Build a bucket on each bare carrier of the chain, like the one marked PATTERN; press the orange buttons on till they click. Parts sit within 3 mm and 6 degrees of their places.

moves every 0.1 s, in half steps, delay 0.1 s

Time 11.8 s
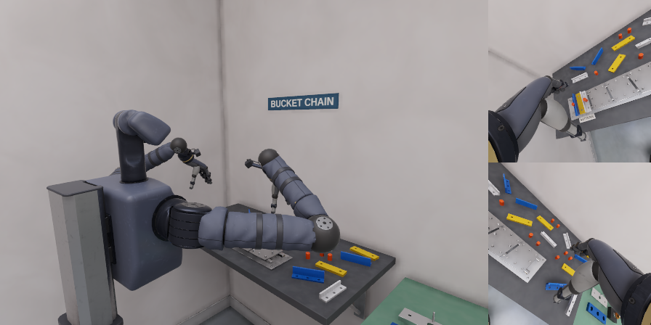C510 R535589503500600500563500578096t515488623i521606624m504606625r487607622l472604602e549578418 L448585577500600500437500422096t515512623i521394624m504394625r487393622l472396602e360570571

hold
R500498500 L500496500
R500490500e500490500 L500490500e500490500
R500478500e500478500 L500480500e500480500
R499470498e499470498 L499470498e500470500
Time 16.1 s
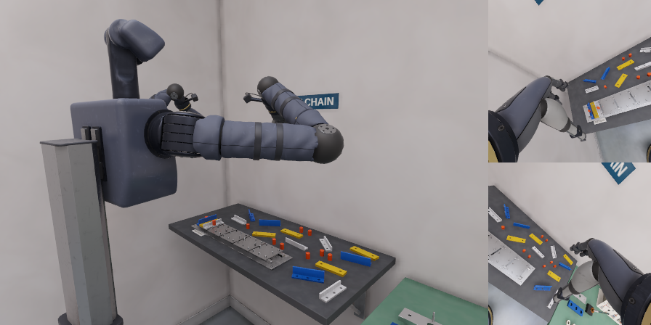C510 R535532503500600500563500578096t515488623i521606624m504606625r487607622l472604602e549521418 L448527577500600500437500422096t515512623i523395624m506394625r488446607l476435607e360513571

Ll500504471
Lr500500495l500500492
Ll501500498
Rr500498500 Ll501500498
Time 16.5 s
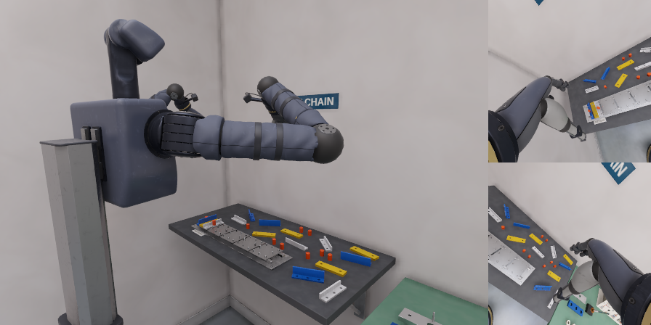C510 R535531503500600500563500578096t515488623i521606624m504606625r487607622l472604602e549521418 L448527577500600500437500422096t515512623i524395624m506394625r490460567l478461562e360513571

Ri501500500m501500500r500475500l501490505 Ll501500498
Ri502500500m502500500r501445484l504460505
Rr502440459l507438484 Ll500500499
Ri502500500r503460446l506447457
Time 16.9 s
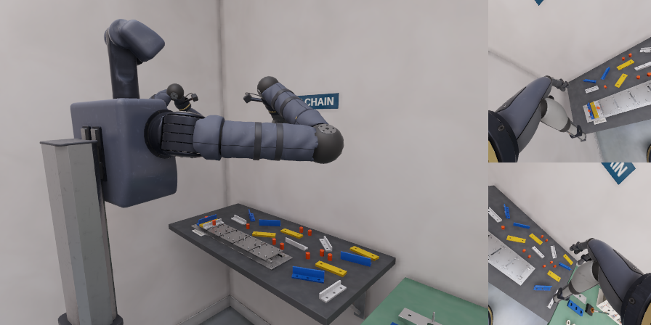C510 R535531503500600500563500578096t515488623i522605624m505606625r488580621l473591608e549521418 L448527577500600500437500422096t515512623i524395624m506394625r490460566l479461561e360513571

Rr501486460l503473455
Rr501498482l500496471
Rr500500495l500500493
Rl501500498 B501500499
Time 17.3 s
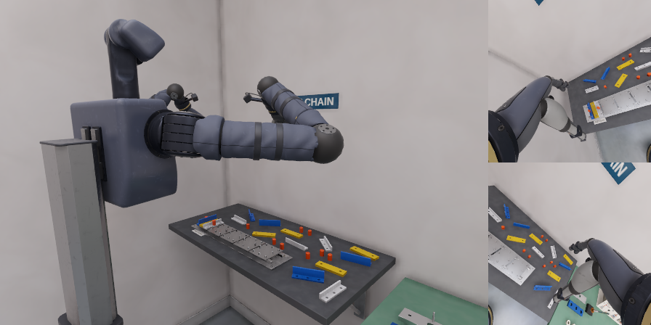C510 R535531503500600500563500578096t515488623i524605624m506606625r490540567l478538562e549521418 L448527577500600500437500422096t515512623i524395624m506394625r490460566l478461560e360513571

Rl501500498 B508500494
R500500500l501500498 L500500500 B519500484
B532499473
R512506507l500501499 B543499463
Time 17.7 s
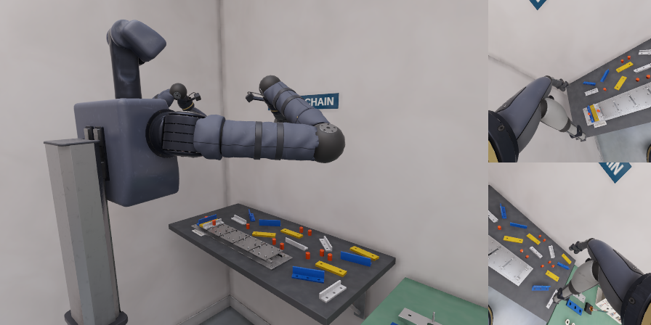C510 R539531502501600500565499576096t515488623i524605624m506606625r490540566l479538560e551521418 L454527579500600500434500424096t515512623i524395624m506394625r490460566l478461560e365513575

L517506508 B552498457
R512506504 B557498453
B560497451
B559497451
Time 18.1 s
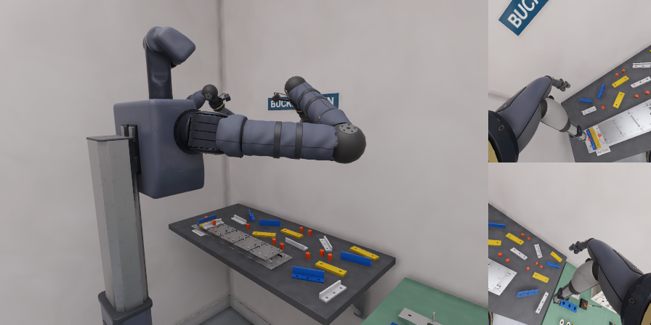C510 R564532502500600500575500566096t515488623i524605624m506606625r490540566l479539559e561521416 L491528590500600500425499434096t515512623i524395624m506394625r490460566l478461560e398513596

B556497453
B551498459
B543498466
B532499474
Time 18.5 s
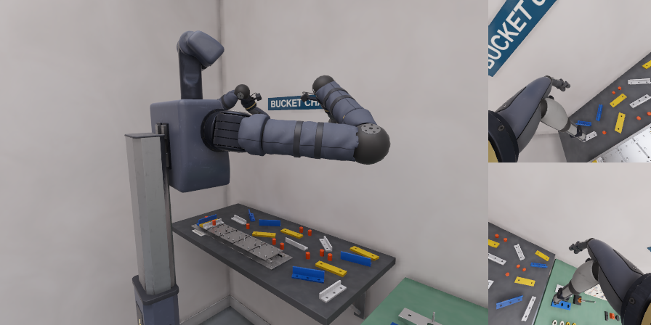C510 R588532498500600500584500555096t515488623i524605624m506606625r490540566l479539559e573521413 L527528595499600500416499445096t515512623i524395624m506394625r490460566l478461560e437513615

R492496498 B519499485
L486494497
hold
hold
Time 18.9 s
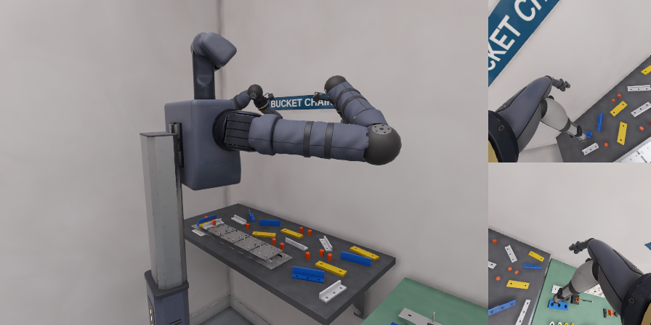C510 R595532497499600500586501552096t515488623i524605624m506606625r490540566l479539559e578521412 L539528596499600500414499449096t515512623i524395624m506394625r490460566l478461560e453513621

R496498500
hold
hold
hold
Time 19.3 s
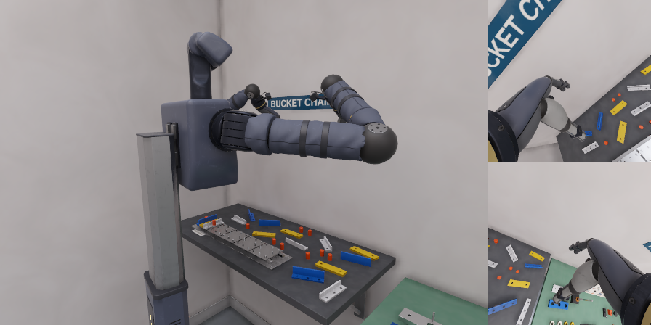C510 R593531496500600500586500552096t515488623i524605624m506606625r490540566l479539559e578521412 L537527596500600500414500448096t515512623i524395624m506394625r490460566l478461560e452513620

hold
hold
hold
R500510500500496500500t500505501i500492501m500495500
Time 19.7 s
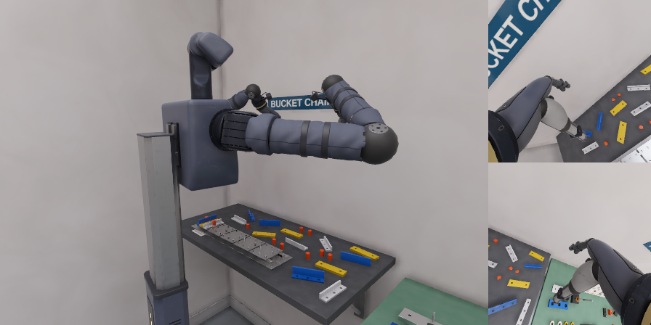C510 R593531496500600500586500552096t515488623i524605624m506606625r490540566l479539559e578521412 L536527596500600500414500448096t515512623i524395624m506394625r490460566l478461560e452513620

R501526502500488500500t500512501i500485501m500488500
R499550503500470500500i500486501m500488500
R493570504500452500500t500513500i500489500m500488500
R486582504500434500500t500513500i500489500m500488500
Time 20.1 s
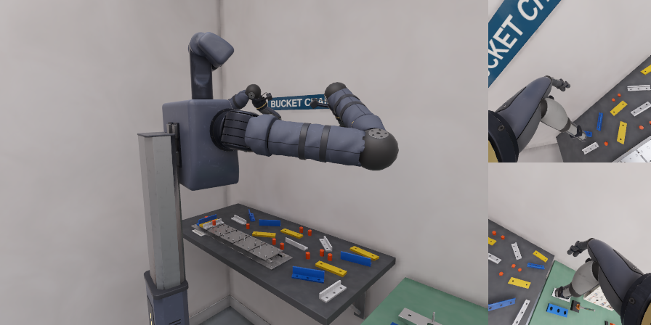C510 R593540497500600500576500565079t515499624i524591626m506595625r490540566l479539559e576524409 L537528596500600500414500449096t515512623i524395624m506394625r490460566l478461560e452513620

R485586507500418500500t500513500i500491500m500488500
R488586508503410501500t500507500i500496500m500495500
R489586509503410501500t500504500i500498500m500495500
R489586509500410500500t500504500i500497500
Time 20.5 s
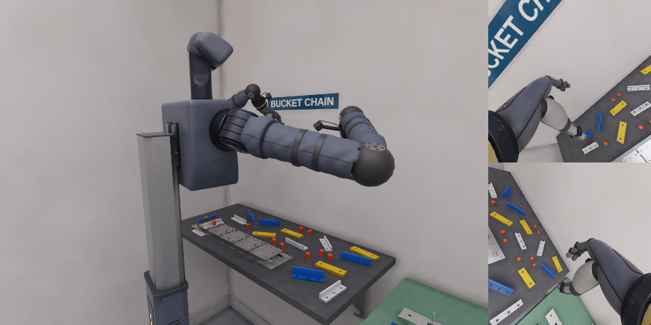C510 R590558498500600500524500597056t515512624i524582626m506584625r490540566l479539559e570531400 L537527596500600500414500449096t515512623i524395624m506394625r490460566l478461560e452513620

R488588510500408500500t501517498i499491499m500491498r500500498l500500498
R486586511502408499500t500504500i500497500m500498500r500501500l501500500
R485586510502410499500t500497500i500502500r500500501
R487586509500410500500r500500501l500500501
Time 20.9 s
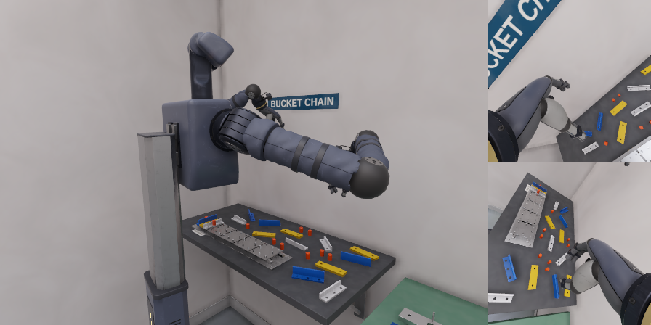C510 R587578500500600500456500590041t516521624i523576625m506578625r490540565l479539559e571540407 L537527596500600500414500448096t515512623i524395624m506394625r490460566l478461560e452513620

R487586509500408500500e517532579
R487586509502408499500e515526583
R488584510502408499500
R488584510500408500500
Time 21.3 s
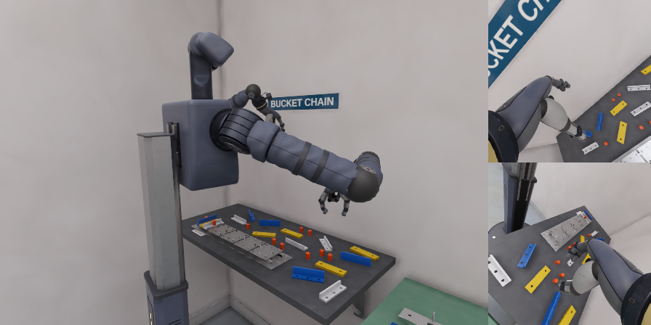C510 R584597502499600500409499541051t515514624i524580625m506580625r490540566l478539560e574547423 L537527596500600500414500448096t515512623i524395624m506394625r490460566l478461560e452513620

R487586509499410498500
R487586509501410497500
R487584509502410499500
R487584509500416500500
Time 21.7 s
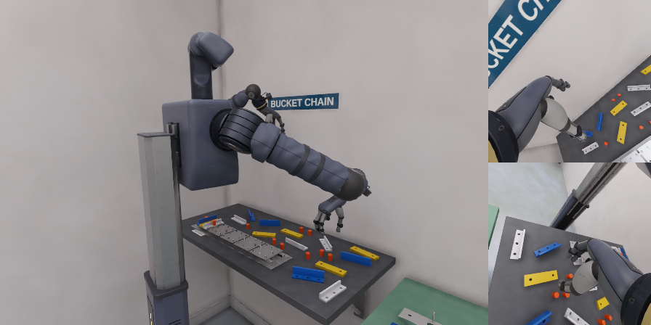C510 R581616504499600500404499473051t515514624i524580625m506580625r490540566l478539560e574553443 L537527596500600500414500448096t515512623i524395624m506394625r490460566l478461560e452513620

R488584508500426500500e483514570
R492576505500446500500
R498562504501466497500
R498548501502484499500
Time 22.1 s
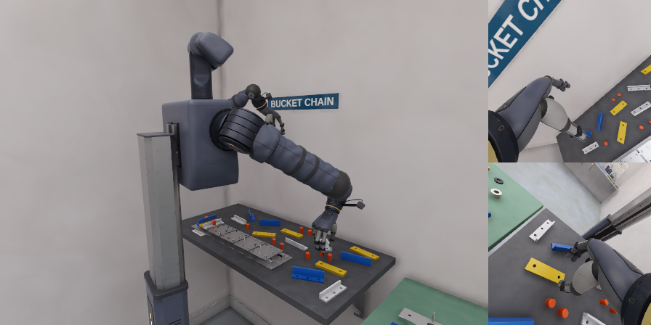C510 R579634506499600499428499431051t515514624i524580625m506580625r490540566l478539560e570557458 L537527596500600500414500448096t515512623i524395624m506394625r490460566l478461560e452513620

R499532498500496500500
R499520498
R500510500
R498504501
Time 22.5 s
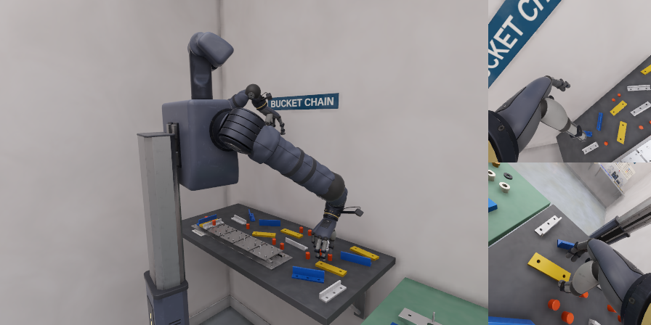C510 R579640506499600499431499428051t515514624i524580625m506580625r490540566l478539560e567559463 L537527596500600500414500449096t515512623i524395624m506394625r490460566l478461560e452513620

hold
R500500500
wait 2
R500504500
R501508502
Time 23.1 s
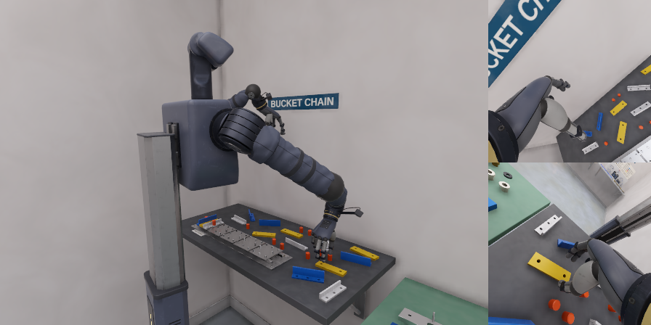C510 R579641506499600499431499428051t515514624i524580625m506580625r490540566l478539560e566560463 L537527596500600500414500448096t515512623i524395624m506394625r490460566l478461560e452513620

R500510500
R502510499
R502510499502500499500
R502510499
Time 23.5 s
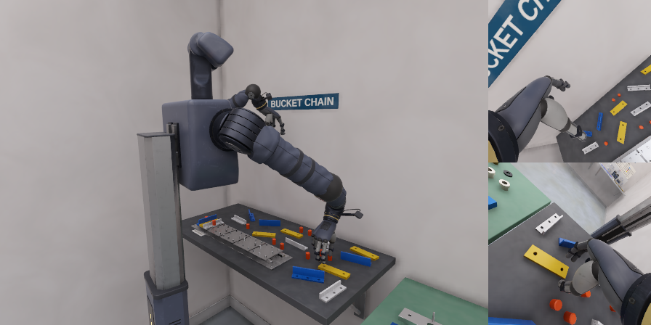C510 R579643506499600499431499428051t515514624i524580625m506580625r490540566l478539560e565560464 L537527596500600500414500448096t515512623i524395624m506394625r490460566l478461560e452513620

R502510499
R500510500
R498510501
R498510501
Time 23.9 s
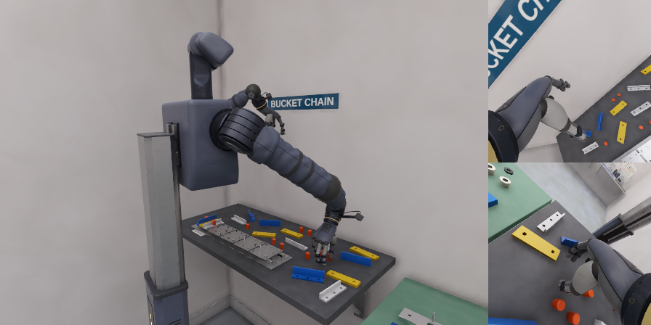C510 R579645506500600500431500428051t515514624i524580625m506580625r490540566l478539560e565561465 L537527596500600500414500448096t515512623i524395624m506394625r490460566l478461560e452513620

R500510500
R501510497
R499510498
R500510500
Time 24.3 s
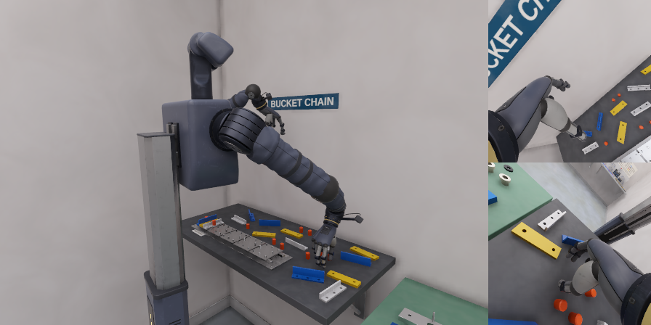C510 R579647506500600500431500428051t515514624i524580625m506580625r490540566l478539560e563562466 L537527596500600500414500448096t515512623i524395624m506394625r490460566l478461560e452513620

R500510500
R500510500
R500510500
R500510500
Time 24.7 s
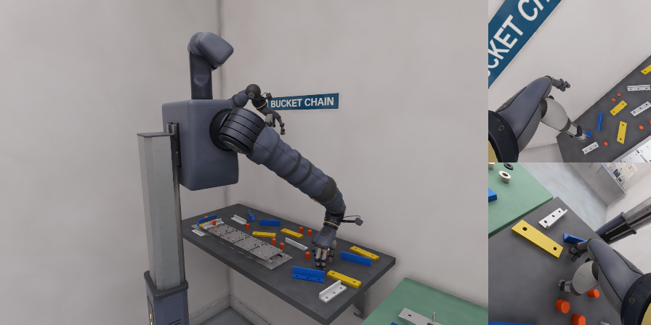C510 R579650506500600500431500428051t515514624i524580625m506580625r490540566l478539560e562563468 L537527596500600500414500448096t515512623i524395624m506394625r490460566l478461560e452513620

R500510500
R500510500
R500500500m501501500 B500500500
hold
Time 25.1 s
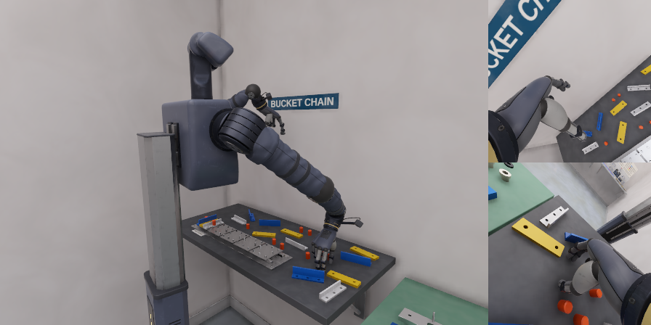C510 R579651506500600500431500428051t515514624i524580625m506580625r490540566l478539560e561563470 L537527596500600500414500449096t515512623i524395624m506394625r490460566l478461560e452513620

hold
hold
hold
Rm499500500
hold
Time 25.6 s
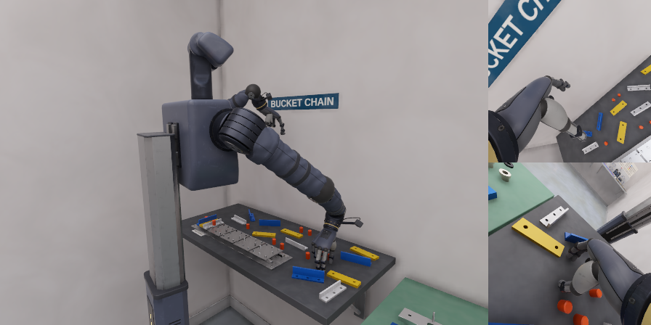C510 R579651506500600500431500428052t515513624i524580625m507580625r490540566l478539560e561563469 L537527596500600500414500448096t515512623i524395624m506394625r490460566l478461560e452513620

R500490500
R500476500
R500464500
R500458500
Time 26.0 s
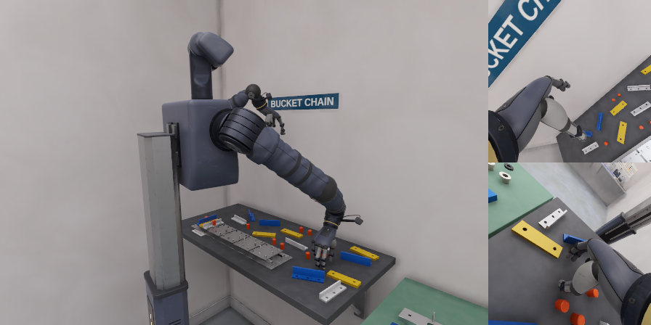C510 R579648506500600500431500428052t515513624i524580625m506580625r490540566l478539560e563563467 L537527596500600500414500449096t515512623i524395624m506394625r490460566l478461560e452513620

R500462500
R500474500
R499486498
R500496500
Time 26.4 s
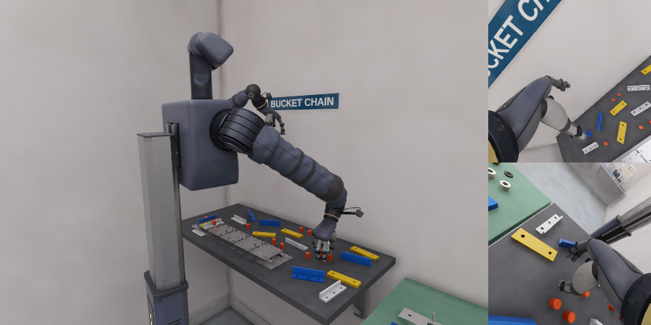C510 R579641506500600500431500428052t515513624i524580625m506580625r490540566l478539560e566560463 L537527596500600500414500449096t515512623i524395624m506394625r490460566l478461560e452513620

hold
hold
R504490491
R508482479500498500500
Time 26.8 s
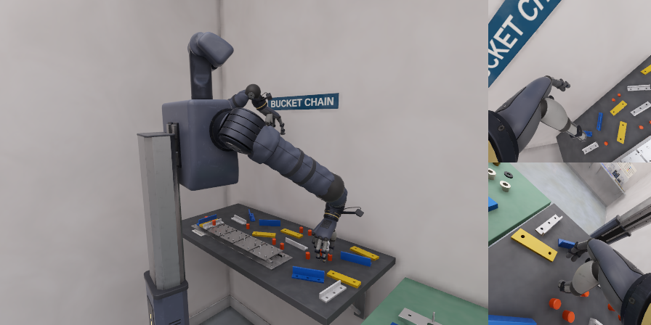C510 R579640506500600500431500428052t515513624i524580625m506580625r490540566l478539560e566560462 L537527596500600500414500448096t515512623i524395624m506394625r490460566l478461560e452513620

R518480453
R525482432
R524492430499498503500
R518504443
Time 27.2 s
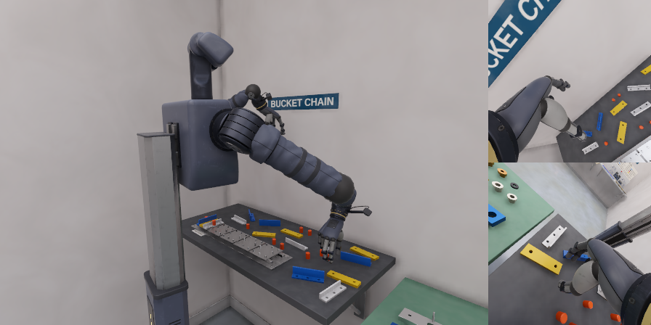C510 R584636494500600500431500427052t515513624i524580625m506580625r490540566l478539560e570558452 L537527596500600500414500449096t515512623i524395624m506394625r490460566l478461560e452513620

R510516467
R502522489
R500518500
R501510502
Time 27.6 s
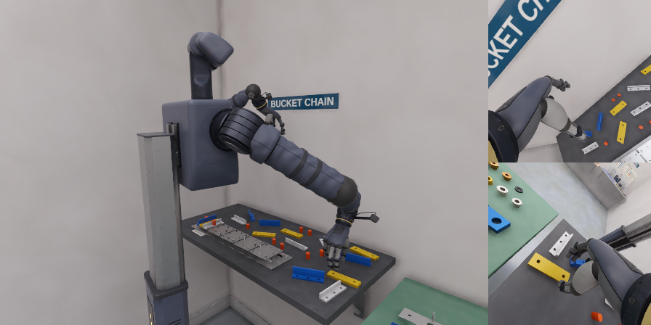C510 R586640488499600500432499427052t515513624i524580625m506580625r490540566l478539560e570559447 L537527596500600500414500448096t515512623i524395624m506394625r490460566l478461560e452513620

hold
hold
hold
hold
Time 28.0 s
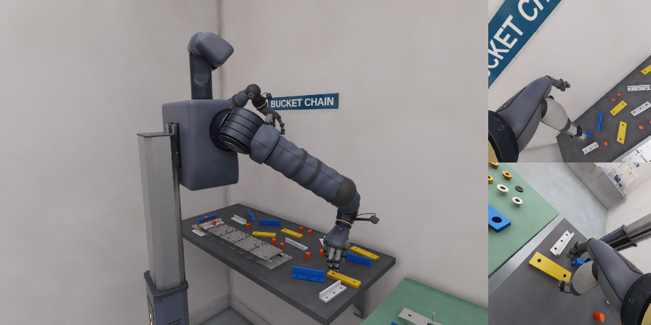C510 R586641488499600499432499427052t515513624i524580625m506580625r490540566l478539560e570559448 L537527596500600500414500448096t515512623i524395624m506394625r490460566l478461560e452513620

R500500500
R500504500
R499508498
R499510498
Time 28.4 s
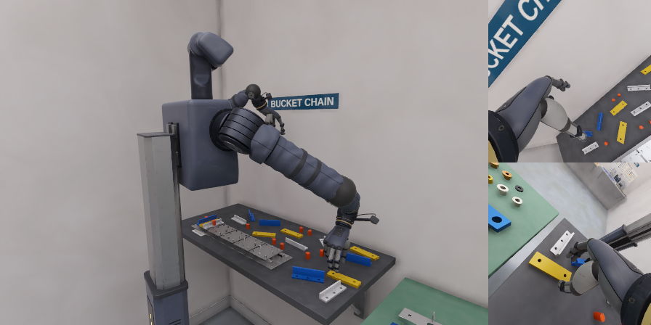C510 R586641488499600499432499427052t515513624i524580625m506580625r490540566l478539560e570559448 L537527596500600500414500448096t515512623i524395624m506394625r490460566l478461560e452513620

R500512500501500497500
R500512500
R499510498
R499510498
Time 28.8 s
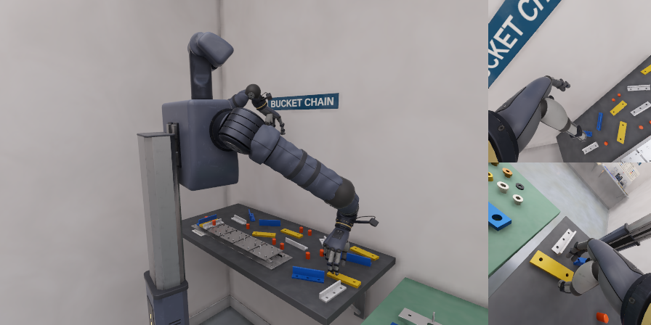C510 R586644488500600500432500427052t515513624i524580625m506580625r490540566l478539560e569560448 L537527596500600500414500449096t515512623i524395624m506394625r490460566l478461560e452513620

R500510500
R500510500
R500510500
R500510500
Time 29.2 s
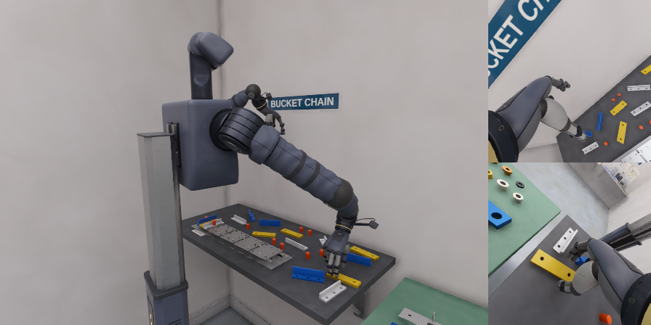C510 R586646488500600500432500427052t515513624i524580625m506580625r490540566l478539560e568561449 L537527596500600500414500448096t515512623i524395624m506394625r490460566l478461560e452513620

R500510500
R500510500
R500510500
R500510500
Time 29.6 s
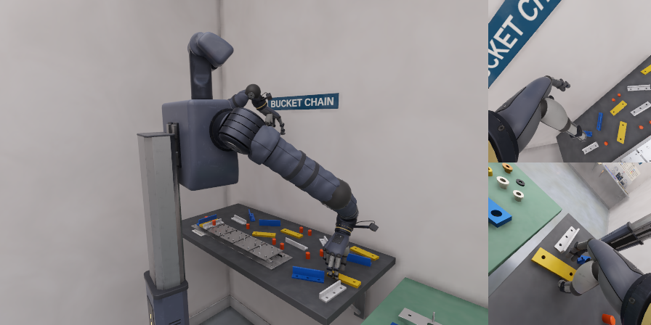C510 R586648488500600500432500427052t515513624i524580625m506580625r490540566l478539560e567562451 L537527596500600500414500448096t515512623i524395624m506394625r490460566l478461560e452513620

R500510500
R500510500
R500510500
R500510500
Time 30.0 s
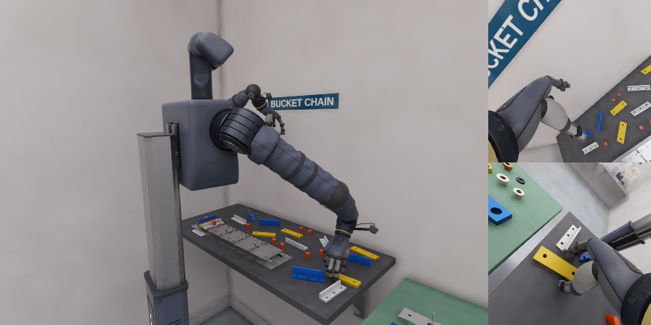C510 R586651488500600500432500427052t515513624i524580625m506580625r490540566l478539560e567563452 L537527596500600500414500448096t515512623i524395624m506394625r490460566l478461560e452513620

R500510500
R500500500m501500500
hold
hold
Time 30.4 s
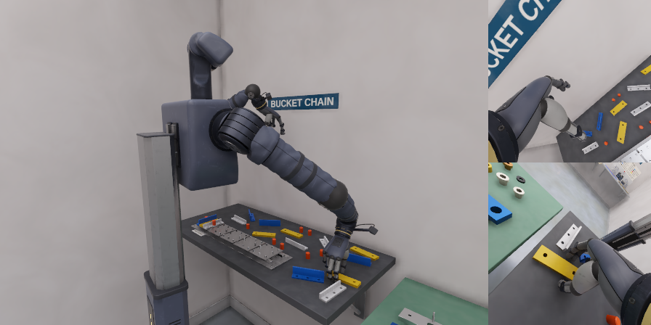C510 R586651488500600500432500427052t515513624i524580625m506580625r490540566l478539560e566563453 L536527596500600500414500448096t515512623i524395624m506394625r490460566l478461560e452513620

hold
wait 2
R499500498
R499500498501502502500t500504500i500496500m500496500
Rt500512500i500488500m500488500
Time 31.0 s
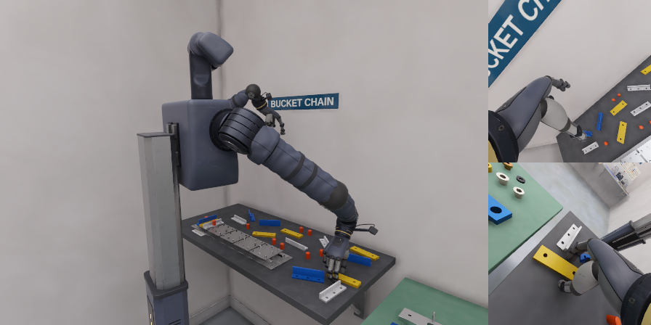C510 R586651488500600500432500427052t515513624i524580625m507580625r490540566l478539560e566563453 L537527596500600500414500448096t515512623i524395624m506394625r490460566l478461560e452513620

R500502500i500488500
R500502500t500507500i500492500m500493500
Rt500508499i500496499m499497499r500500499l501500499
Rt501517496i499493498m499493498r500500497l501500497
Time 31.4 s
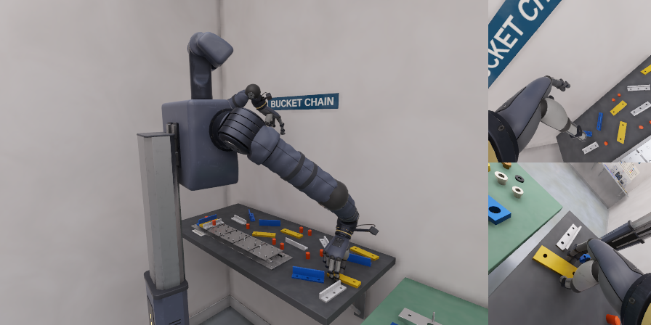C510 R586651488499600500431500427032t515522624i524570626m507570625r490540566l478539560e566563453 L537527596500600500414500448096t515512623i524395624m506394625r490460566l478461560e452513620

Rt502524493i499489497m499490496
Rt502522493r500500497
Rt502523493i499488497m500488496r500500497l501500497
Rt502522494
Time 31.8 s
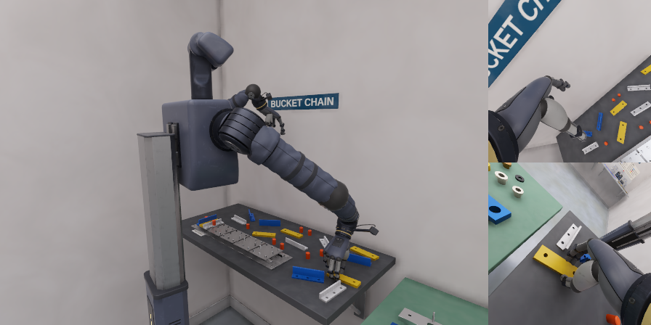C510 R586651488499600500431500427029t515525624i524569625m506569625r490540563l479539557e566563453 L537527596500600500414500449096t515512623i524395624m506394625r490460566l478461560e452513620

Rr500500497
Rr500500497l500500498 L500502500t500496501i500507501m500504500
R500500500 L500512500500504500500t500488501i500515501m500512500
R500496500 L499530498500510500500t500489501i500514501m500512500
R500486500r500501498l500501498 L497562495500526500500t500487500i500511500m500512500
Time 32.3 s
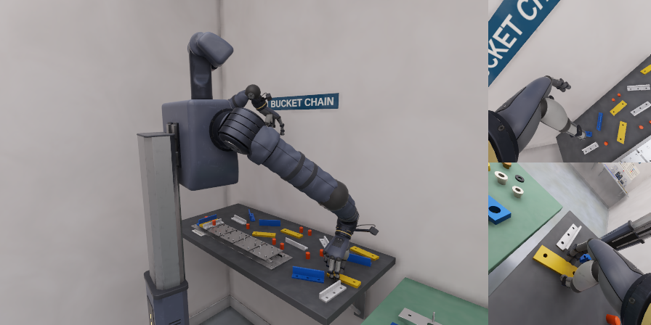C510 R586651488499600500431500427028t515525624i524569625m507569625r490540559l479539554e566563453 L537528596500600500414500449096t515510624i524399625m506396625r490460566l478461560e451514621

R496472505500504500500 L495592492500542500500t500488500i500511500m500512500
R479448518500512500500 L490606488500558500500t500487500i500511500m500512500
R458430534498524501500t502523493r499501499l500501499 L488610484499570498500t500486500i500511500m500512500
R434442556500540500500 L488610481499578498500i500505500m500510500
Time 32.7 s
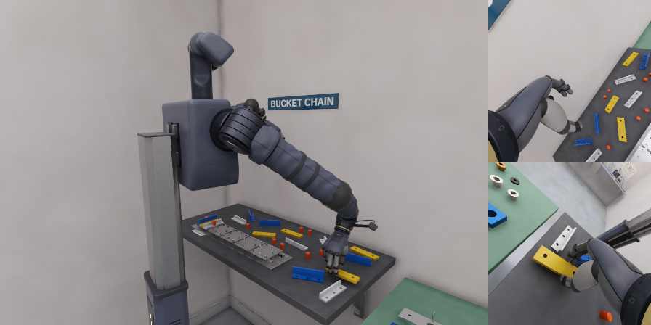C510 R584645490499600500428500430029t515525624i524568625m507569625r491541557l479540551e568562449 L536547594499600500403499478061t515492624i524417626m506414625r490460566l478461560e442521621

R412468575500554500500 L489612483499580498500t500497500i500504500m500505500
R399488583498562501500r500502499l500501500 L490612485499578498500t500498500m500504500e487528494
R397498587498564501500 L491612487500578500500t500498500i500503500l500500499e507530496
R395500588500564500500e472534508 L490612485502580499500t500490499i499507499m500505499r500500498l501499498
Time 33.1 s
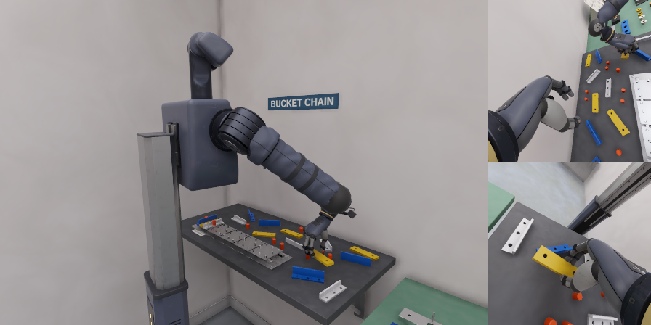C510 R566636505500600500408499462028t515525624i524568625m507569625r490542556l478541551e565565448 L533571590500600500407500536045t515484624i524424626m506423625r490460566l478461560e435529619

R395502588500566500500e468534506 L489612483501580497500t500497500i500502500m500502500r501500500l501500499
R395502588500566500500e462536508 L489610483499580498500t500501500i500499500m500499500
R395502588502566499500 L489610483500580500500r500500501l500500501
R393500589503566501500 L492610484502580499500
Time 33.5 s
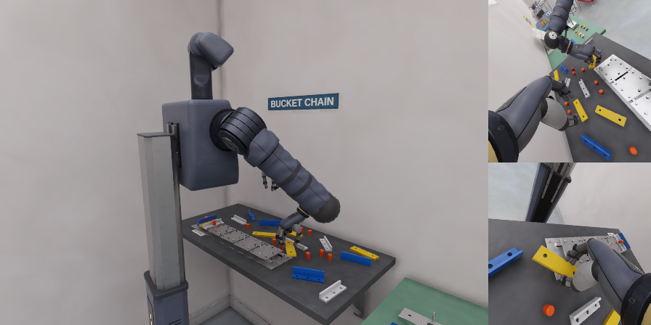C510 R543636524500600499401500510028t515525624i524568625m507569625r490543556l478542551e558573450 L531596587500600499444501583037t515479624i523427625m506426625r490460565l479461559e442539617

R393500589503566501500 L492610484502578499500i500499500
R397502584502562499500 L490610485500574500500
R405502577502556499500 L491608487500566500500
R427504561502544499500 L494596490502546499500
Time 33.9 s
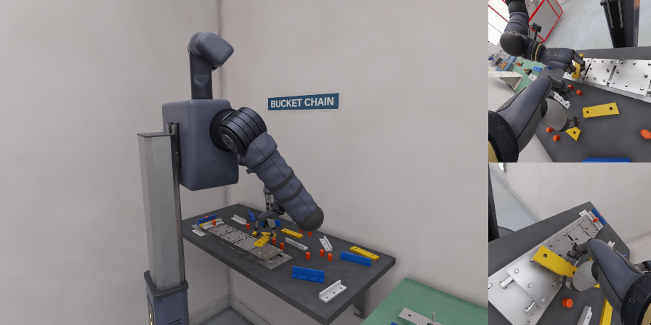C510 R520636543499600499417500556028t515525624i524568625m507569625r490543556l478542551e547581455 L529621583500600499499501600042t515482624i524425626m506424625r490460566l479461560e458551611

R452508540502530499500 L497580495502528499500
R475516521502516499500 L499556498502514499500e527518478
R490522506 L499534498e514508489
R497518499 L500518500e504506495
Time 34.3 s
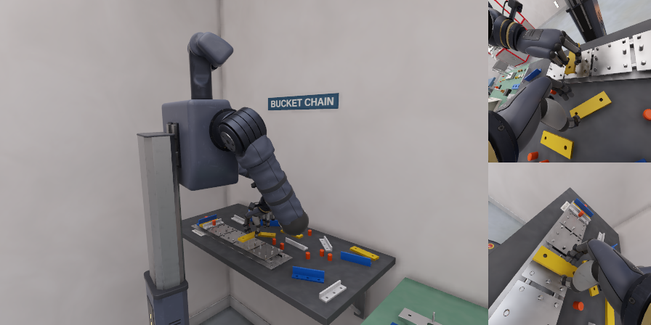C510 R508638553499600500433500574028t515525624i524568625m507569625r490543556l478542551e538586459 L528639582499600499524501597042t515482624i524425626m506424625r490460566l479461560e467558603

R500512500 L500510500500500500500e503504498
L500504500
hold
hold
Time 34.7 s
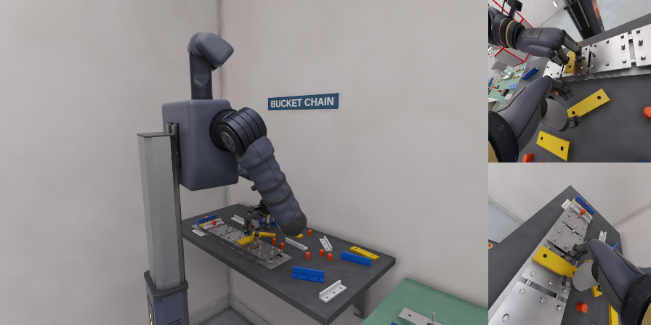C510 R508641553500600500433500574028t515525624i524568625m507569625r490543556l478542551e537586459 L528642582500600499524501597042t515482624i524425626m506424625r490460566l479461560e468559603

hold
R502502496500502500500 L500504500
R502506496 L500510500
R502508499 L502518499
R500510500 L500526500
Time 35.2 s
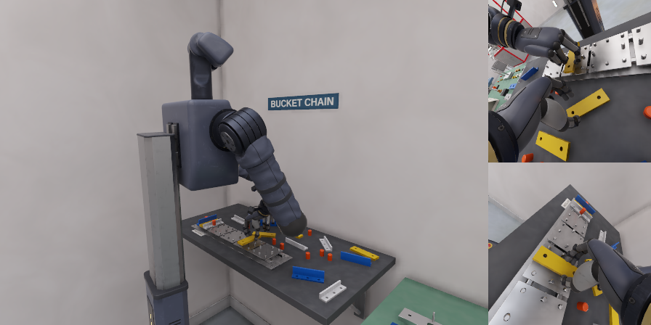C510 R508642553500600500434500575028t515525624i524568625m507569625r490543556l478542551e537586458 L528643582500600499524501597042t515482624i524425626m506424625r490460566l479461560e469560602

R498510501 L500532500
R500510500 L500532500
R500508500 L500522500
R499506498 L502512499t500496500i500505500m500504500
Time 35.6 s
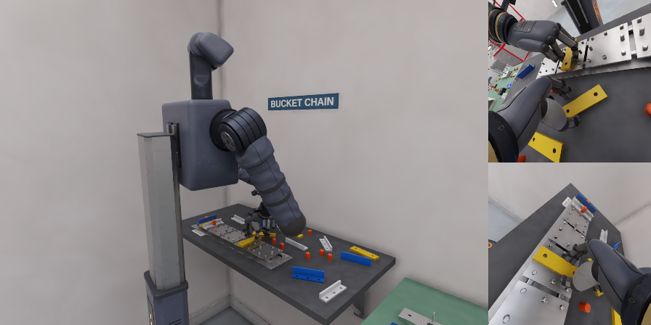C510 R508644553500600500434500575028t515525624i524568625m507569625r490543556l478542551e536587459 L528649582500600499524501597042t515482624i524425626m506424625r490460566l479461560e471563599

L500506500t500495500m500505500
Li500505500
Lt500496500i500505500m500505500
Lt500496500m500505500
